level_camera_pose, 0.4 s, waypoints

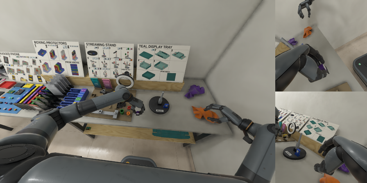R 441 527 259, -46 81 37, -19 -49 85, 36, tips 17 20 124, 26 73 125, 6 73 125, -15 73 121. L 2 629 324, 0 99 -15, -100 1 4, 20, tips 17 -28 123, 25 -64 124, 6 -65 124, -14 -42 56. Head 6 50. Camera 709, 0 77 64, 100 0 0
R610632315454581537481451585036t500500500i500500500m500500500r500500500 L500657331500599485400501504020t500500500i500500500m500500500r500500500 E500500

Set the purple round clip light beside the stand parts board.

R610631315454581537481451585036m500501500 L502661330499599485400501508006t501488497i500505498m500505498
